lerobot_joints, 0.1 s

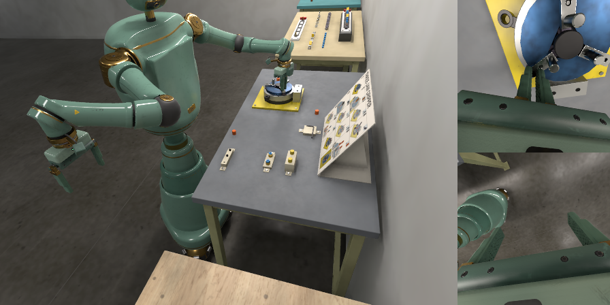R joints 83 17 77 118 38 139 -7, 162 -579 274, 0 0 -100, 0 -100 0, 110. L joints 37 55 -31 92 102 -120 -135, 447 417 103, -1 0 -100, 27 96 0, 8. Torso joints 417. Base. Camera 855 -909 805, -40 67 -63, 89 44 -10
{"right_j1.pos": 83.4, "right_j2.pos": 17.3, "right_j3.pos": 77.3, "right_j4.pos": 117.8, "right_j5.pos": 38.3, "right_j6.pos": 139.2, "right_j7.pos": -7.1, "right_grip.pos": 100, "left_j1.pos": 36.6, "left_j2.pos": 54.9, "left_j3.pos": -31.4, "left_j4.pos": 92.2, "left_j5.pos": 102.2, "left_j6.pos": -120.3, "left_j7.pos": -135.4, "left_grip.pos": 8, "t1.pos": 417.2, "forward.pos": 0.0, "left.pos": 0.0, "turn_left.pos": 0.0}

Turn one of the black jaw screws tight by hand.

{"right_j1.pos": 83.3, "right_j2.pos": 17.3, "right_j3.pos": 77.3, "right_j4.pos": 117.8, "right_j5.pos": 38.3, "right_j6.pos": 139.2, "right_j7.pos": -7.1, "right_grip.pos": 100, "left_j1.pos": 35.7, "left_j2.pos": 54.2, "left_j3.pos": -29.8, "left_j4.pos": 92.3, "left_j5.pos": 102.1, "left_j6.pos": -121.6, "left_j7.pos": -139.1, "left_grip.pos": 21, "t1.pos": 417.5, "forward.pos": 0.0, "left.pos": 0.1, "turn_left.pos": 0.0}
